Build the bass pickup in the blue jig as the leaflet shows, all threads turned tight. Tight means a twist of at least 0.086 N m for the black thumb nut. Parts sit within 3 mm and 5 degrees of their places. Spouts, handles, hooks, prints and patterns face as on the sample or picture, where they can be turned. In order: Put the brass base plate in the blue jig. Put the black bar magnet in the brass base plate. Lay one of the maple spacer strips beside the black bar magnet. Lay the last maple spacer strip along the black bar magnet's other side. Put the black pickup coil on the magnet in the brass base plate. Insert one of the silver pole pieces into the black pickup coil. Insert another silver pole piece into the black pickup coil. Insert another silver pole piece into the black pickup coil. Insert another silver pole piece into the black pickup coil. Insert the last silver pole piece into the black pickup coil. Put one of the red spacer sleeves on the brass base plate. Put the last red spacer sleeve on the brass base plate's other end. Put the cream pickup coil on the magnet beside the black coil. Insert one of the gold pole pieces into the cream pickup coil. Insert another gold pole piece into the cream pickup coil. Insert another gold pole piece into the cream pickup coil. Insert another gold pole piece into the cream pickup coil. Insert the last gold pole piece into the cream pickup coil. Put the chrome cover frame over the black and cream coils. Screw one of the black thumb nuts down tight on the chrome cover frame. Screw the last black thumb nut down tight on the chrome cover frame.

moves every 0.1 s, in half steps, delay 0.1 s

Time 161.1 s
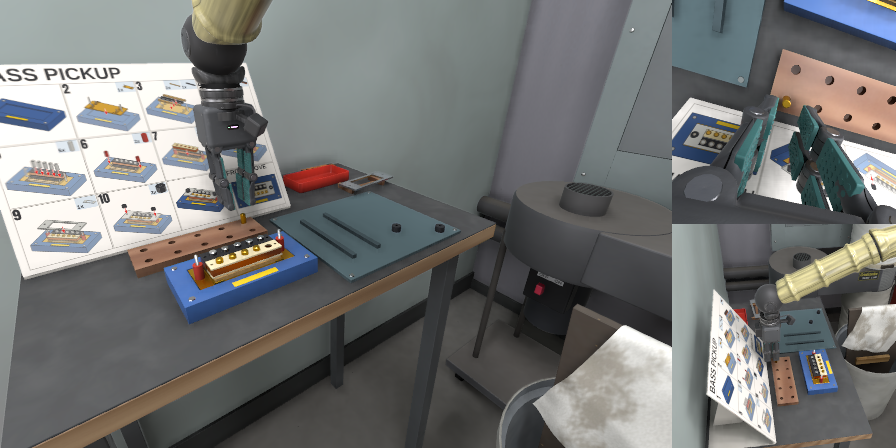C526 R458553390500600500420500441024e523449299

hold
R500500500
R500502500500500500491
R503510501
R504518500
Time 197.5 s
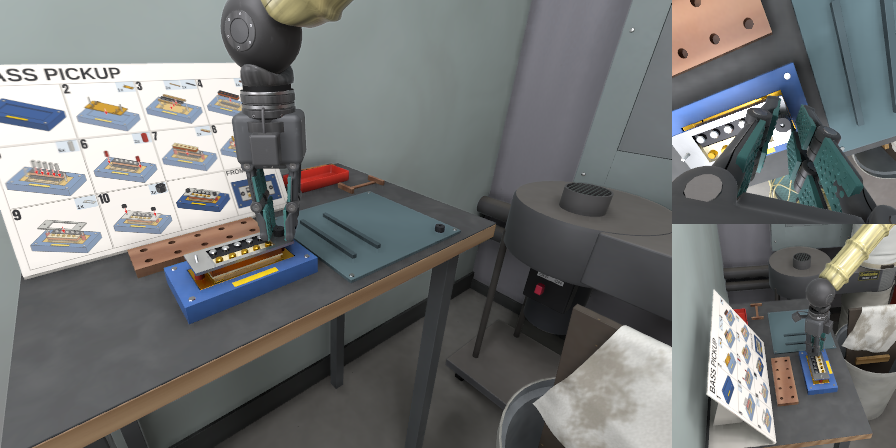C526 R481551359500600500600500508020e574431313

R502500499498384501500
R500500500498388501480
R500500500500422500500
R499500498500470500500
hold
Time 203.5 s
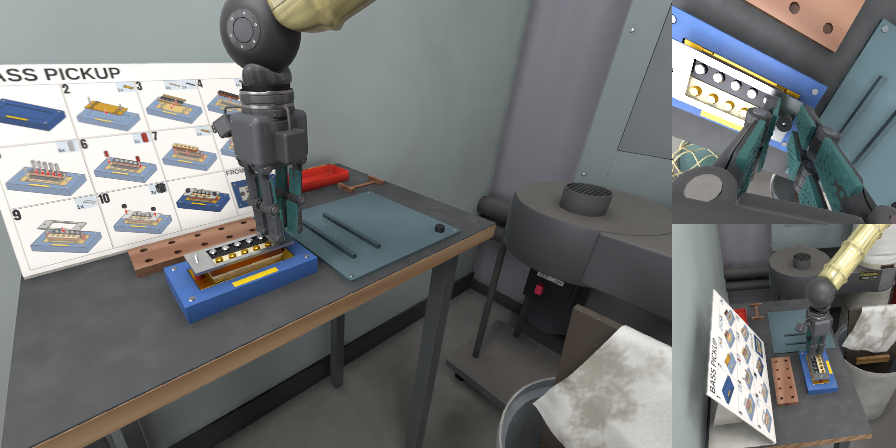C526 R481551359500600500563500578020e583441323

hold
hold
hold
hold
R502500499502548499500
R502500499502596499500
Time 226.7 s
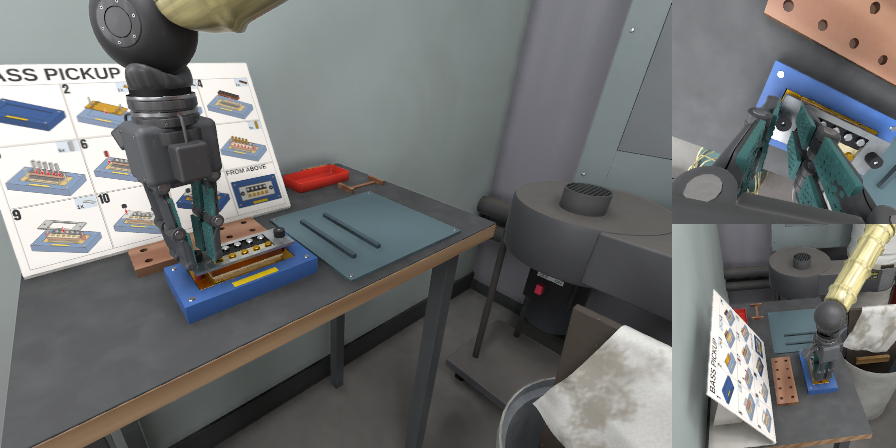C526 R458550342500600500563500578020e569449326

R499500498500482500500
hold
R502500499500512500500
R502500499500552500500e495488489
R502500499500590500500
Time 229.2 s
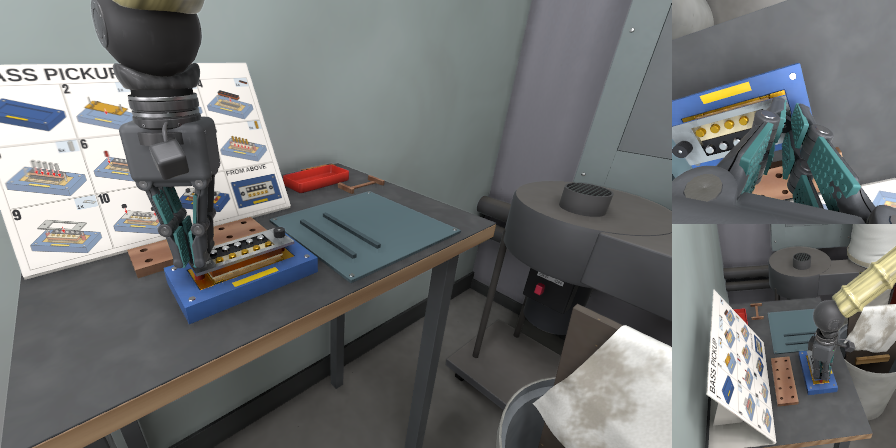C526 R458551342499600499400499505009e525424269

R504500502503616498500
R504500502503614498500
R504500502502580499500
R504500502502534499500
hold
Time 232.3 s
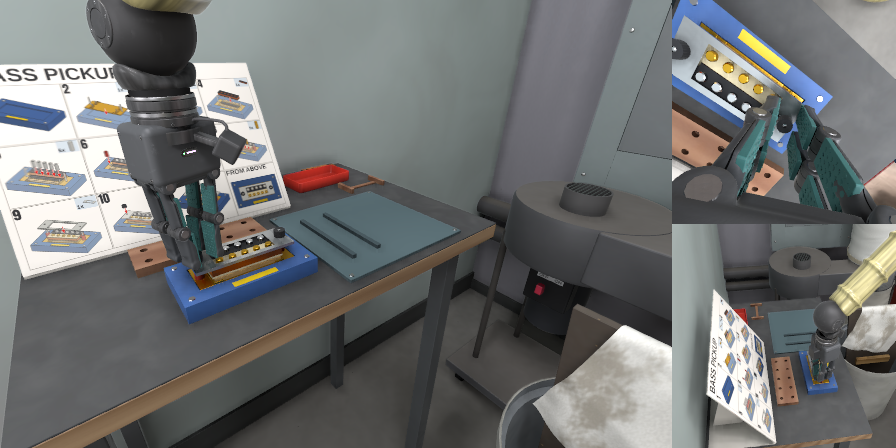C526 R457551342500600500455500411020e539424285

R501500497497384499500
R499500498497382499500
R500502500499384498500
R501500497500384500500
R501498497497384499500
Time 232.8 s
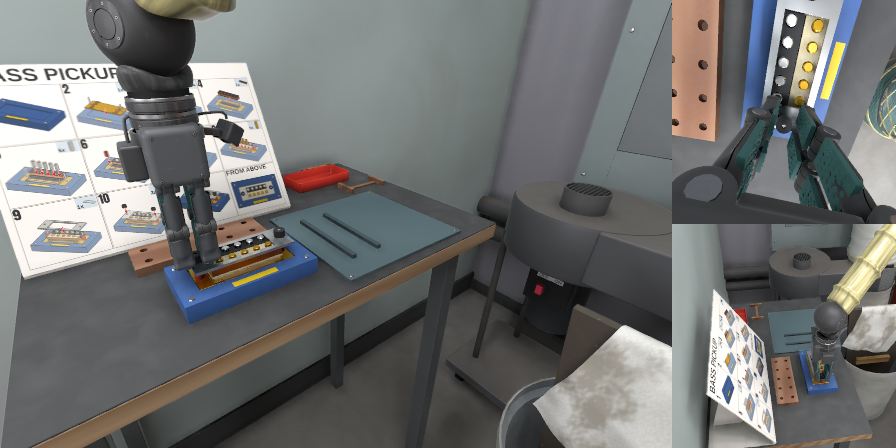C526 R457551342501600500560500420020e552430303

R500500500497384499500
R500502500497384499500
R499500498500386500500
R501498497498388501500e533544548
R502500499497390499500
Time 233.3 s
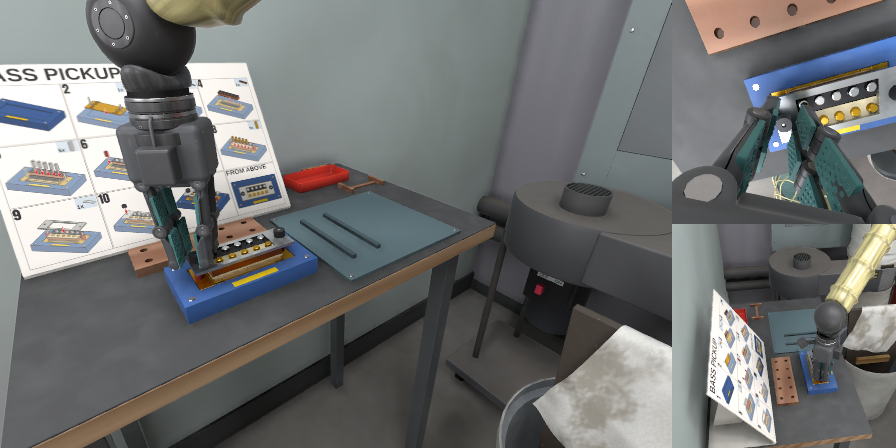C526 R457550342500600501598500518020e563441317

R501502502499390498500
R500500500500392500500
R499498498498408501480e519538530
R499500498497448499500
R500502500499484498500
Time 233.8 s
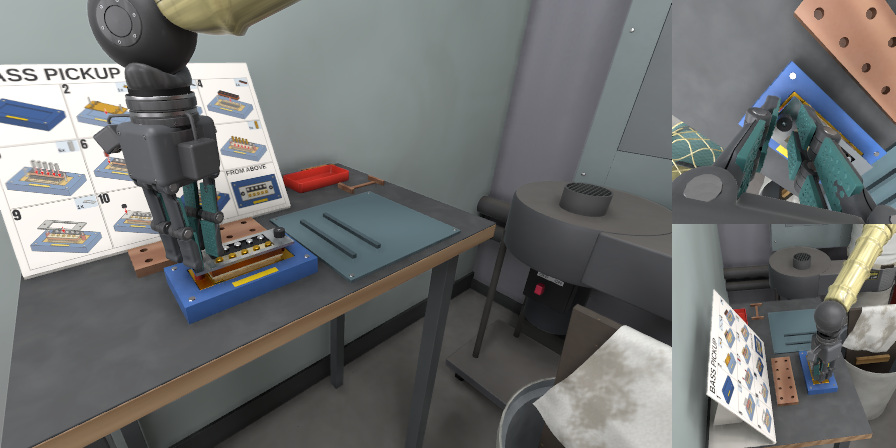C526 R458550342500600500544500590016e570451328

hold
R502500499501514502500
R502500499501554502500
R500500500502592499500
R499500498502610499500e478462469
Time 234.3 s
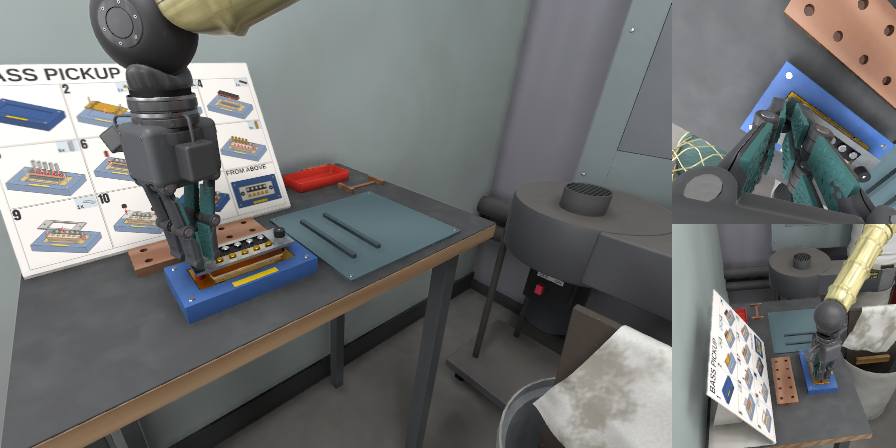C526 R458551342500600500564501577009e569451327

R499500498502612499500
R499500498502612499500
R500500500502612499500
R500500500502614499500
R500500500502616499500e464460447
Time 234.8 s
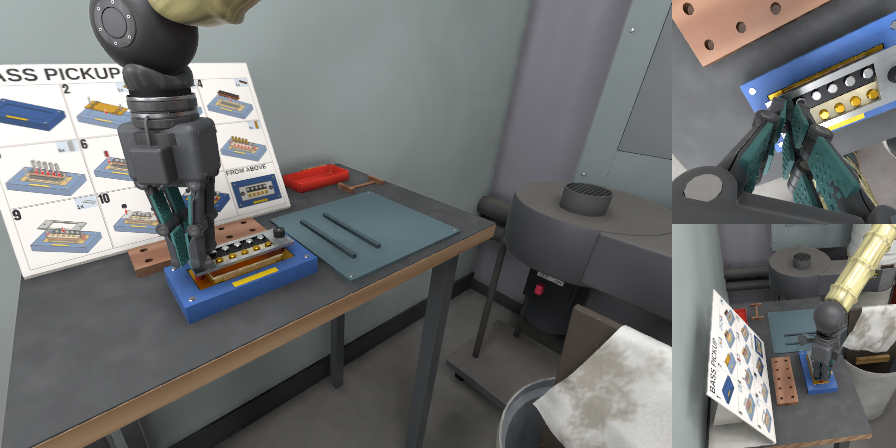C526 R458551342500600499598500481009e563440317

R499500498503616498500
R499500498503618498500
R499500498503618498500
R500500500502616499500
R500500500503616501500e452474436
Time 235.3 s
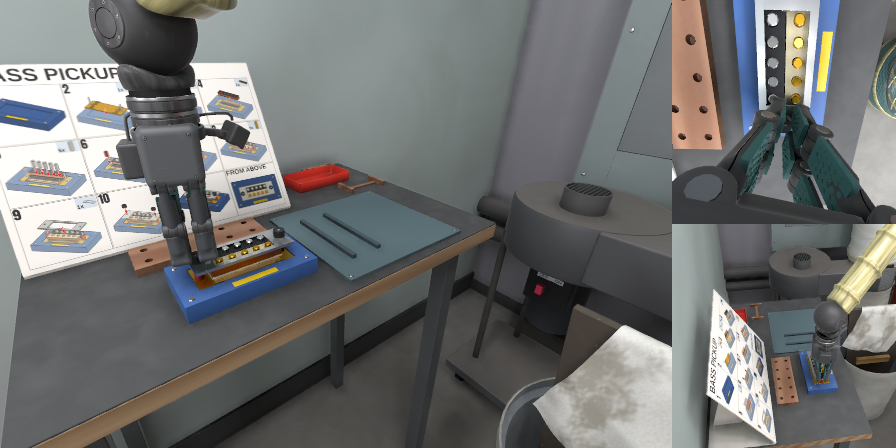C526 R457551341500600499526499403009e551429301

R501500502503618498500
R501500502502616499500
R501500502502616499500
R501500502502618499500
R501500502503618498500
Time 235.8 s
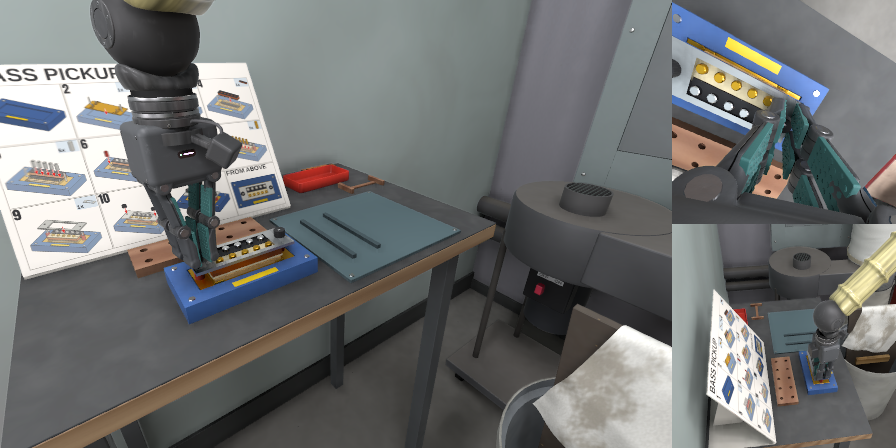C526 R458551342499600499424499435009e537424283

R501500502503616498500
R502500503502616499500
R502500503502616499500
R504500502503616498500
R504500502503616498500
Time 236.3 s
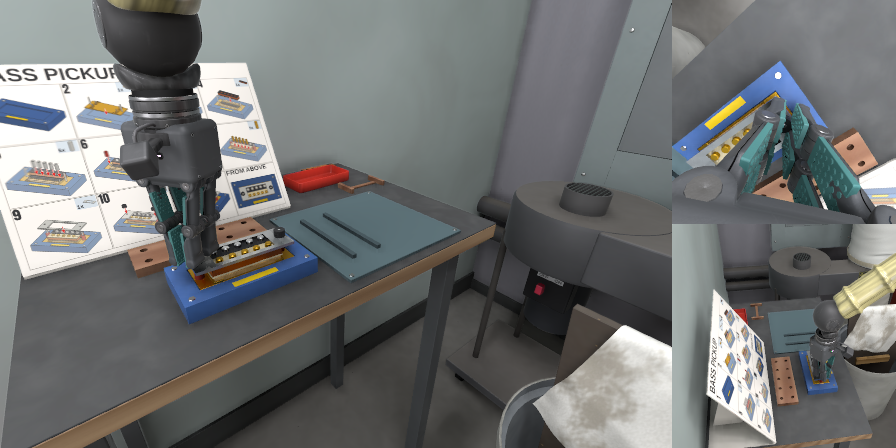C526 R458551342499600499408500540009e521425265

R504500502502612499511
R504500502502576499500
R504500502503530498500
hold
R499502498501496497500
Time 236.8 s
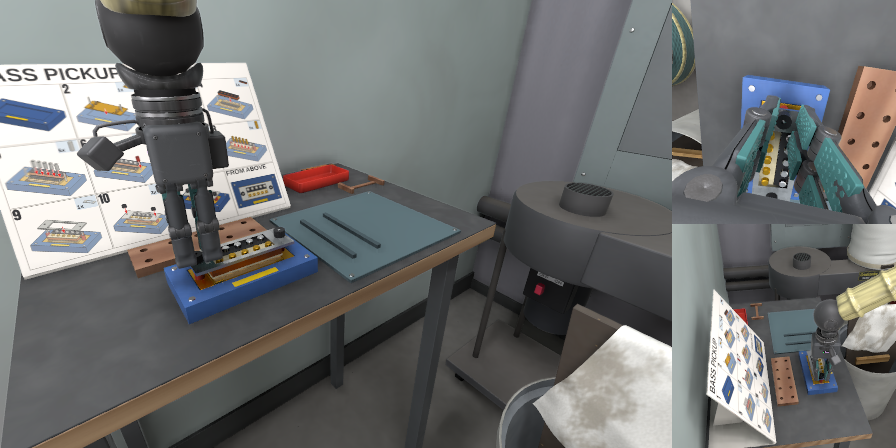C526 R458551342499600500454500589020e510430252

R499502498499460498500
R500500500499412498500
R503498501500388500500
R500498500500384500500
R497498499499384498500
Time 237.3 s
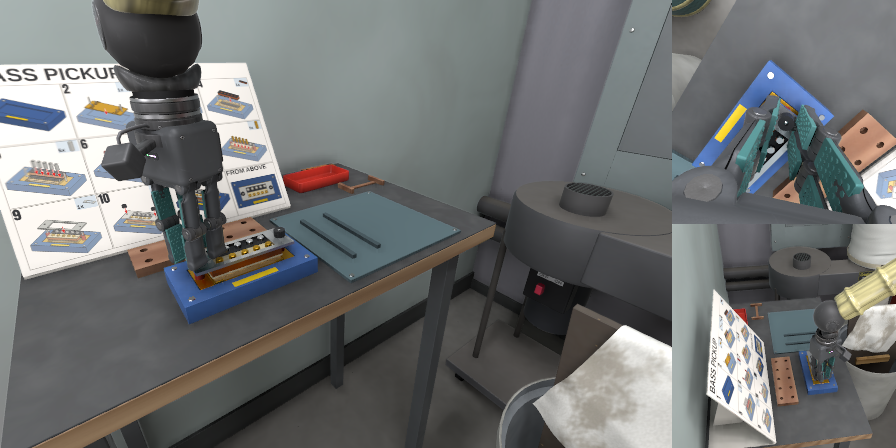C526 R458551342500600500409500541020e517427260

R499500498499382498500
R499500498497382499500
R499498498497384499500
R499498498500384500500
R499500498500384500500
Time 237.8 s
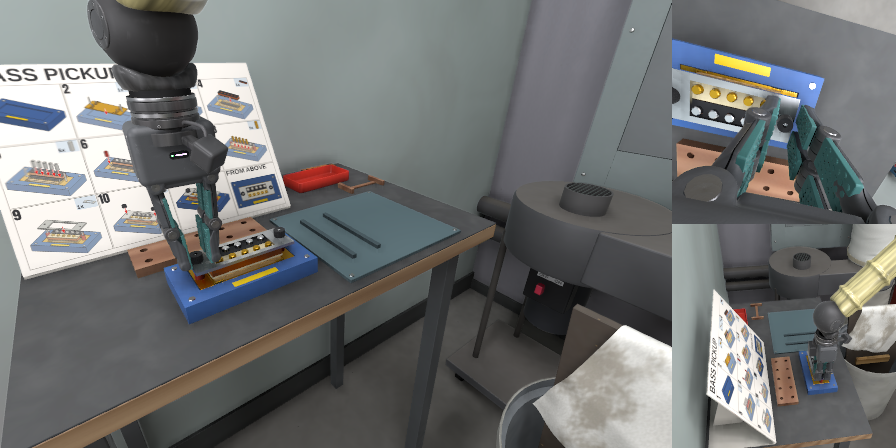C526 R458551342500600500423500436020e533424278

R499500498497384499500
R499500498497384499500e558520577
R501500497499384498500
R501500497500382500500
R501500497497382499500
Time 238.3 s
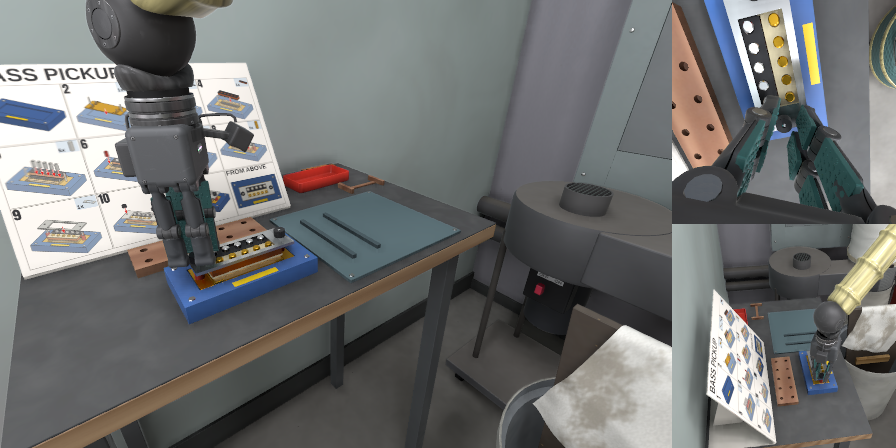C526 R457551341501600500524500403020e548427297

R500500500497384499500
R500502500498384501500
R501502497498384501500
R500498500499386498500
R500500500499386498500
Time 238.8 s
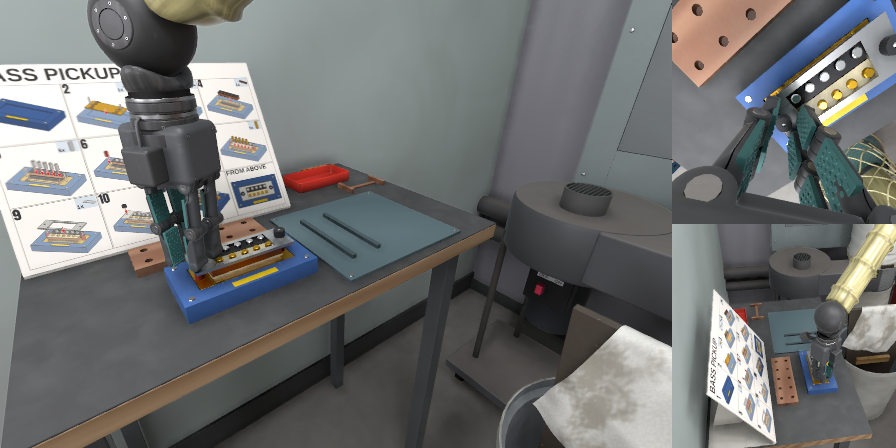C526 R458551341500600500598500479020e560437314

R500500500497388499500e533546548
R502500499497390499500
R500500500498390501500
R499500498500392500500
R499498498500414500480
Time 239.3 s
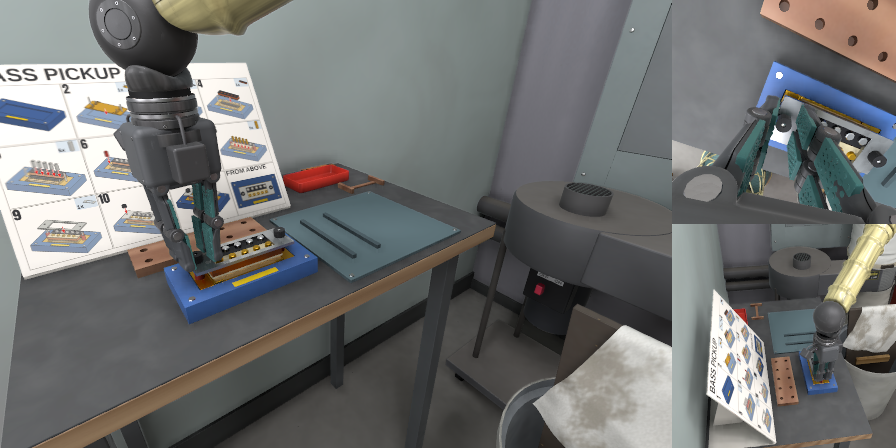C526 R458551342500600500566500575020e568449325

R500500500500456500500
hold
hold
hold
hold
R501500497500546500500e496490493
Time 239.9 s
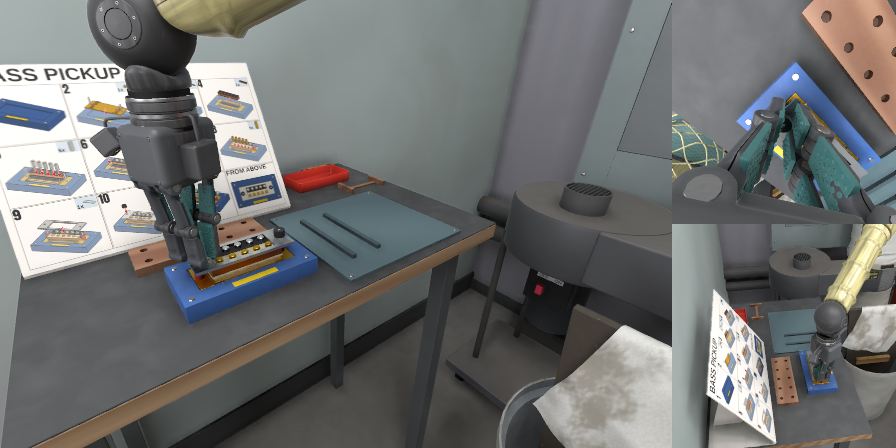C526 R458551342500600500541500591011e570452328

R501500497500592500500
R499500498500608500500
R499500498502610499500
R499500498503612501500e475460461
R499500498503612501500
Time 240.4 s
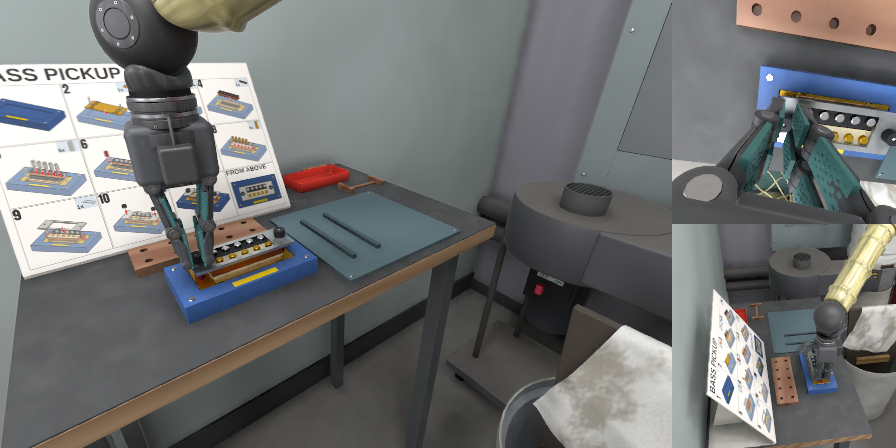C526 R458551342500600499593500537011e566445322

R500500500502612499500
R499500498502614499500
R499500498502618499500
R499500498502618499500
R500500500502618499500e457466440
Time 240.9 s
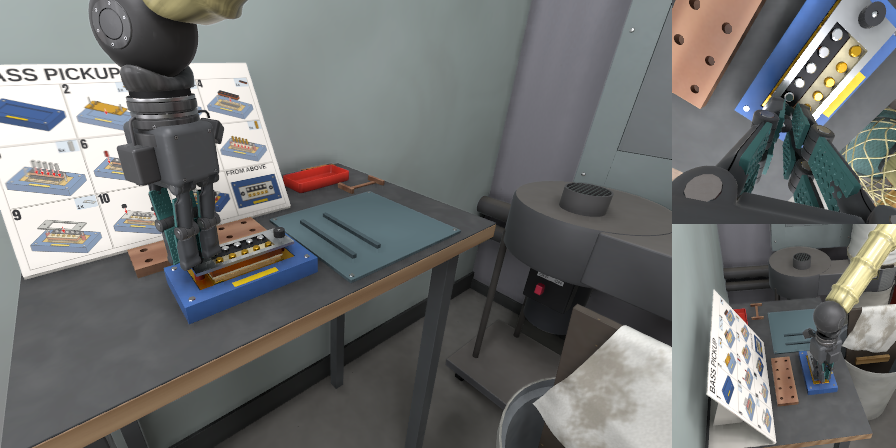C526 R457551342500600499576500435011e557434309

R500500500503618498500
R500500500503616498500
R500500500502616499500
R501500502503616501500
R501500502503616501500
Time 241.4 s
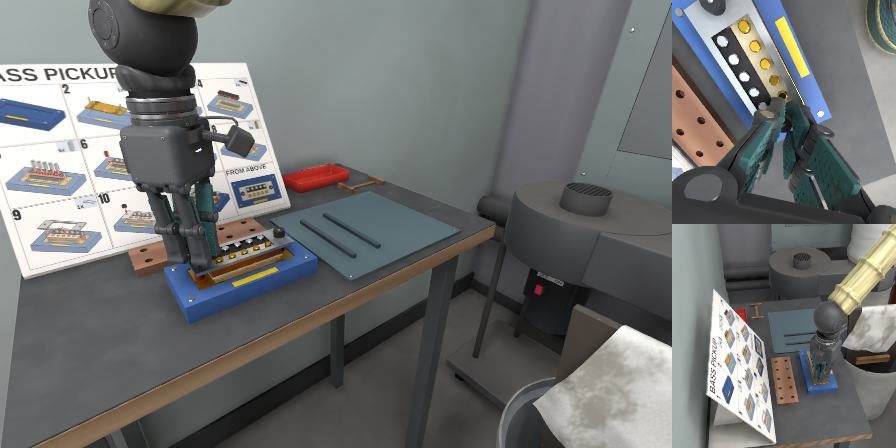C526 R457551341500600499475499403011e544426292

R501500502502618499500
R501500502502618499500
R501500502503616498500e441502431
R502500503503616498500
R502500503502616499500
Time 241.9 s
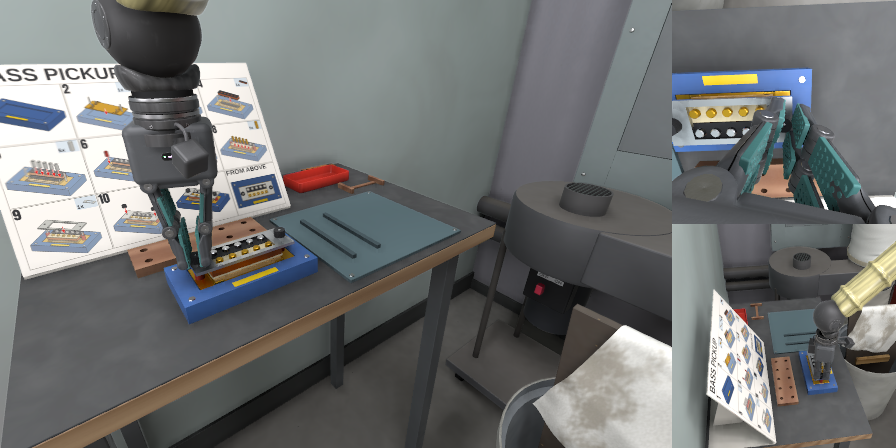C526 R458551342499600499402499481011e529424273

R504500502502618499500
R504500502502616499500
R504500502502616499510
R504500502502584499509
R504500502503538498500
